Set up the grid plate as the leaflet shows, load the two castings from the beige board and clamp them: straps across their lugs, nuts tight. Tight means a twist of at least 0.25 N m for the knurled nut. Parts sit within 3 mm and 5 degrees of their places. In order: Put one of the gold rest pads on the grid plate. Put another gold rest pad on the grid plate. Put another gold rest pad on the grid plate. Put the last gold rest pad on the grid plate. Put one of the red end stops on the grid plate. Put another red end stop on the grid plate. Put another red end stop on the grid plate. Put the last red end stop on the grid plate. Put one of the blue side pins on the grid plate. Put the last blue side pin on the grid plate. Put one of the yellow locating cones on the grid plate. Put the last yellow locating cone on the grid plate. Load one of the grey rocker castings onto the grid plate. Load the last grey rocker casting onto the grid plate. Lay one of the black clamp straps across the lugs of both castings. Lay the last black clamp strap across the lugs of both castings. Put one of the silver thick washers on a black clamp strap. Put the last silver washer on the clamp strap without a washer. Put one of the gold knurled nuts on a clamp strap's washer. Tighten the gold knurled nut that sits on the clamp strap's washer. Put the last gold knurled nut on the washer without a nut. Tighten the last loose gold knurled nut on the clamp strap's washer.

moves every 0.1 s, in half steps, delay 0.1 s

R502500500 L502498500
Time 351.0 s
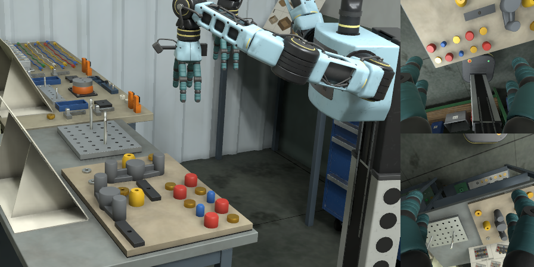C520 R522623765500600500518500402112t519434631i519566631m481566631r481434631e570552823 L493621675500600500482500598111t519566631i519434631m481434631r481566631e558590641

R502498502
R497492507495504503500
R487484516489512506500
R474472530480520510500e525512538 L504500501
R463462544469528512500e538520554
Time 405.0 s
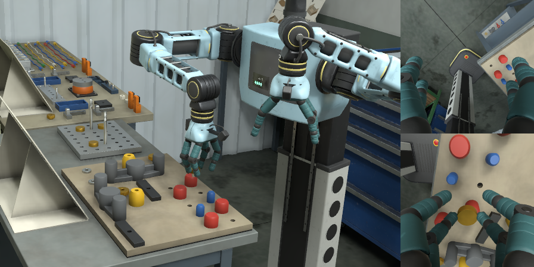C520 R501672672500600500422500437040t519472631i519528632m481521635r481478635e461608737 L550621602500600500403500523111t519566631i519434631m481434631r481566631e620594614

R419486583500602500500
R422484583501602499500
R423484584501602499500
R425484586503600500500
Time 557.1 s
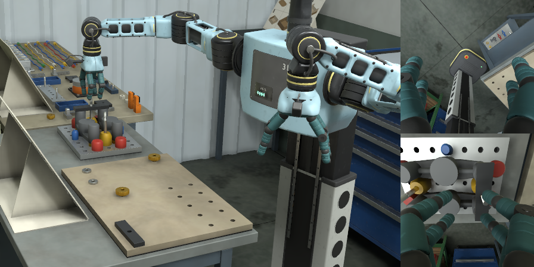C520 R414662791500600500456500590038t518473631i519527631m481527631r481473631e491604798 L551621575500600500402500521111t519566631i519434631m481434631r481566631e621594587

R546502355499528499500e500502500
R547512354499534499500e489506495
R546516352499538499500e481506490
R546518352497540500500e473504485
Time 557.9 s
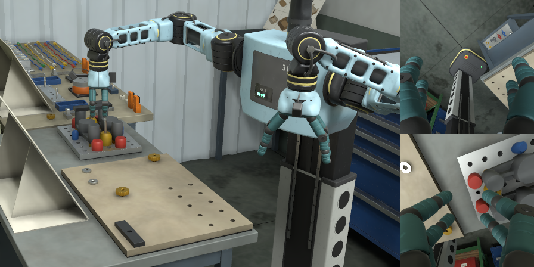C520 R426665746500600501490499600038t518473631i519527631m481527631r481473631e484606794 L551621575500600500402500521111t519566631i519434631m481434631r481566631e621594587

R546520355499540499500
R546518355497540500500
R546518355497540500500
R546518355497542500500
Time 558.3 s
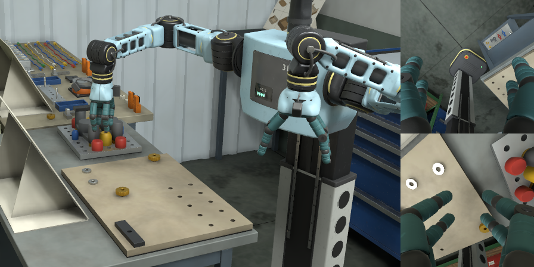C520 R433668723500600500512499599038t518473631i519527631m481527631r481473631e473608785 L551621575500600500402500521111t519566631i519434631m481434631r481566631e621594587

R546518355497542500500
R544518354499542501500
R544518354499542501500e437522392
R544520356499540501500
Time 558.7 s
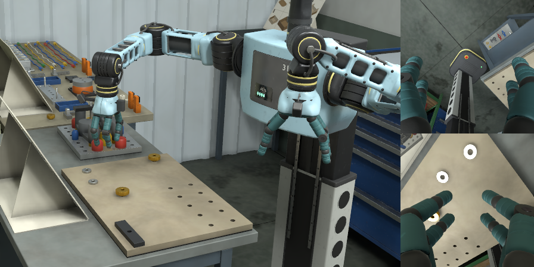C520 R439671700500600500534500594038t518473631i519527631m481527631r481473631e462613771 L551621575500600500402500521111t519566631i519434631m481434631r481566631e621594587

R544518356497540500500
R544518356497540500500
R544518356497542500500
R544518356499542501500
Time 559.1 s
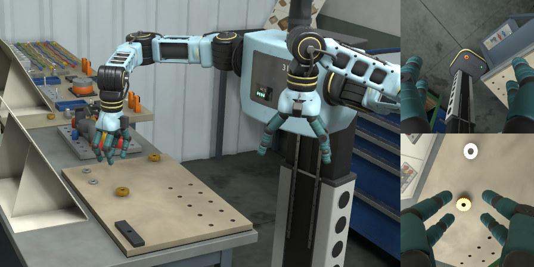C520 R445674678500600500554500584038t518473631i519527631m481527631r481473631e455616751 L551621574500600500402500521111t519566631i519434631m481434631r481566631e621594587

R544518356499542501500
R544518356499542501500
R544520356497542500500
R544520356497540500500
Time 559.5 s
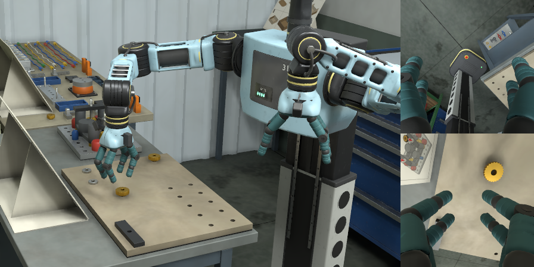C520 R451677655500600501571499570038t518473631i519527631m481527631r481473631e455620729 L551621574500600500402500521111t519566631i519434631m481434631r481566631e622594587

R543522358497538500500
R542524359499534501500
R539526368499528501500
R535528383497520503500
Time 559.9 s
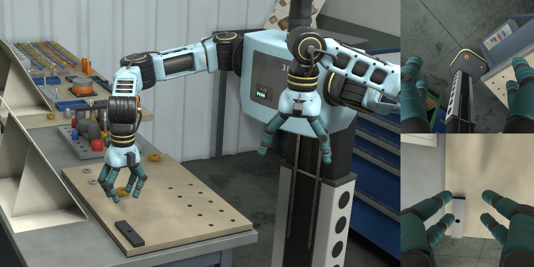C520 R458681633501600501584499555038t518473631i519527631m481527631r481473631e462622706 L551621574500600500402500521111t519566631i519434631m481434631r481566631e622594587

R527532415
R516534446
R505526474
R500516492
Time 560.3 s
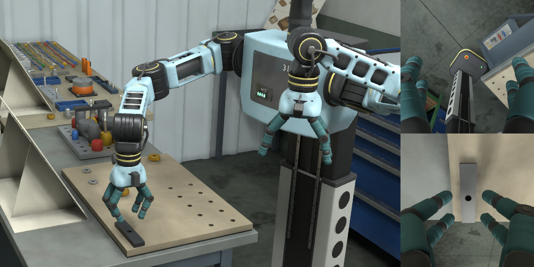C520 R462686619500600500587500549038t518473631i519527631m481527631r481473631e471623694 L551621574500600500402500521111t519566631i519434631m481434631r481566631e622594587

hold
R500502503
hold
hold
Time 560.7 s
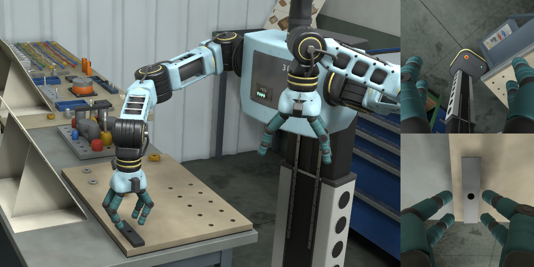C520 R462687618500600500587500549038t518473631i519527631m481527631r481473631e471624694 L551621574500600500402500521111t519566631i519434631m481434631r481566631e622594587

hold
hold
R497498506
R497500509
hold
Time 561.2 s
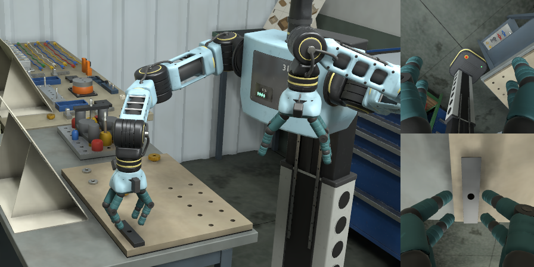C520 R461687618500600500587501549038t518473631i519527631m481527631r481473631e471624694 L551621574500600500402500521111t519566631i519434631m481434631r481566631e622594587

hold
hold
hold
R504516507
R509532508
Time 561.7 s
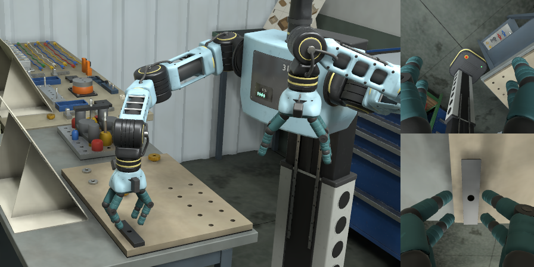C520 R461688618500600500587501549038t518473631i519527631m481527631r481473631e470624695 L551621574500600500402500521111t519566631i519434631m481434631r481566631e622594587

R509546508
R506546508
R503534506
hold
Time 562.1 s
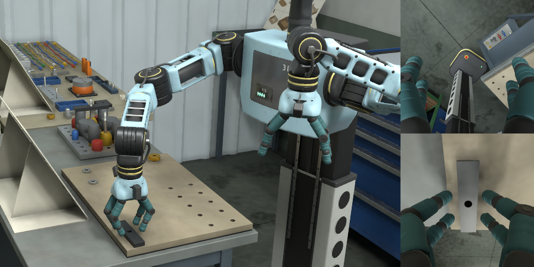C520 R462694619500600500587500549038t518473631i519527631m481527631r481473631e471627695 L551621574500600500402500521111t519566631i519434631m481434631r481566631e622594587

hold
hold
hold
Rt500506500i500494500m500494500r500506500
R501498504500498500500t500512500i500488500m500488500r500512500
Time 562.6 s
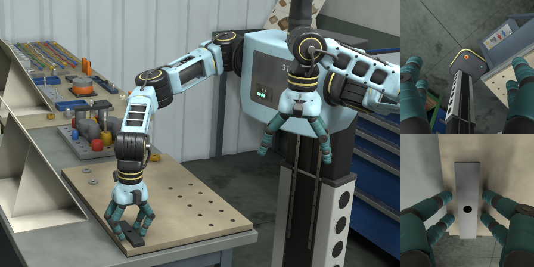C520 R462696619500600500587501549037t518473631i519527631m481527631r481473631e472627695 L551621574500600500402500521111t519566631i519434631m481434631r481566631e622594587

Rt500509500i500491500m500490500r500509500
Rt500503499i500493498m500493498r500506498
Rt500507497i500487495m500488495r500512495
Rt500512495i500480492m500481492r500519492
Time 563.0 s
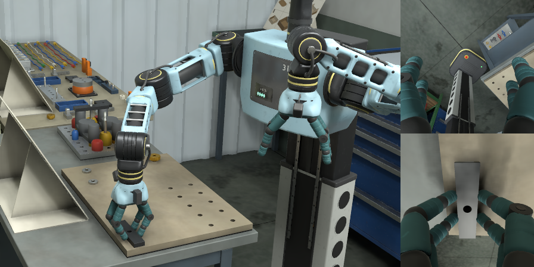C520 R463696619500600500587500550024t518480631i519520631m481520631r481480631e471627695 L551621574500600500402500521111t519566631i519434631m481434631r481566631e622594587

R500498503i500481492
R499494504
R497482511
R496466524
R488458555500496500500
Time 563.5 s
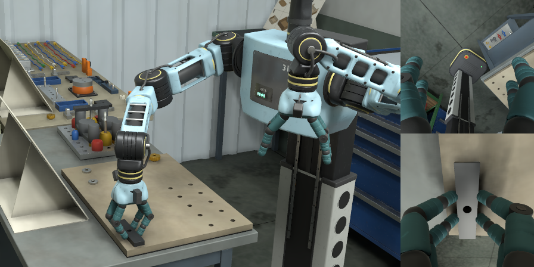C520 R462694620500600500587500550023t518481631i519519631m481519631r481480631e470627696 L551621574500600500402500521111t519566631i519434631m481434631r481566631e622594587

R480454587500490500500
R472456618500478500500
R465460636501466499500e436476630
R466464648501458499500e444472638
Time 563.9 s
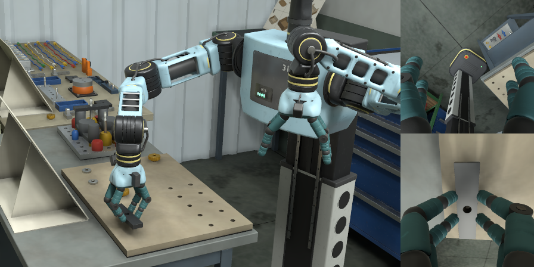C520 R459688635499600499582501557023t518481631i519519631m481519631r481481631e460624712 L551621574500600500402500521111t519566631i519434631m481434631r481566631e622594587

R464468652501454499500
R466470653501452499500
R466470653501450499500
R466470653503450497500
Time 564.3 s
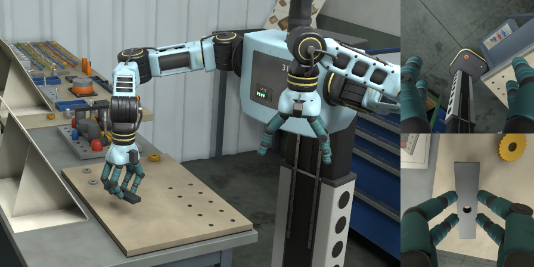C520 R453683658499600498565502576023t518481631i519519631m481519631r481481631e455620735 L551621574500600500402500521111t519566631i519434631m481434631r481566631e622594587

R464472652504450499500
R464472652503450500500
R466472650503450500500
R466470650501450499500
